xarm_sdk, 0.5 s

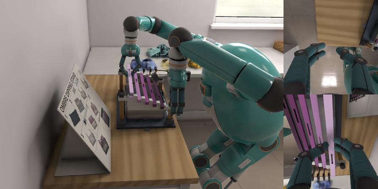R 525 -61 189, 3 3 -100, 100 0 3, 11, tips 0 -13 145, 12 14 147, -12 15 146. L 388 367 229, 0 0 -100, 1 -100 0, 27, tips 0 23 146, 12 -22 147, -12 -21 146. Base. Camera 562 1111 648, -8 -89 -44, -100 7 3
right.set_servo_cartesian([524.7, -61.0, 189.4, 178.3, -1.8, 90.3])
right.set_gripper_position(72)
right.move_thumb(0.0, -13.3, 144.9)
right.move_index(11.5, 14.3, 146.7)
right.move_middle(-11.5, 14.6, 145.9)
left.set_servo_cartesian([387.9, 367.3, 228.9, 179.9, 0.1, 0.5])
left.set_gripper_position(182)
left.move_thumb(0.0, 22.6, 145.6)
left.move_index(11.5, -21.6, 146.8)
left.move_middle(-11.5, -21.3, 146.5)
base.move(0.0, 0.0, 0.0)

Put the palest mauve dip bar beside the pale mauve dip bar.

right.set_servo_cartesian([524.2, -63.0, 178.3, 178.1, -2.5, 90.3])
right.set_gripper_position(0)
right.move_thumb(0.0, 1.9, 138.3)
right.move_index(11.5, 0.3, 140.7)
right.move_middle(-11.5, 3.7, 141.5)
left.set_servo_cartesian([387.7, 367.3, 229.1, 179.9, 0.1, 0.5])
left.set_gripper_position(183)
left.move_thumb(0.0, 22.6, 145.7)
left.move_index(11.5, -21.9, 146.3)
left.move_middle(-11.5, -21.4, 146.0)
base.move(0.2, 0.1, 0.0)
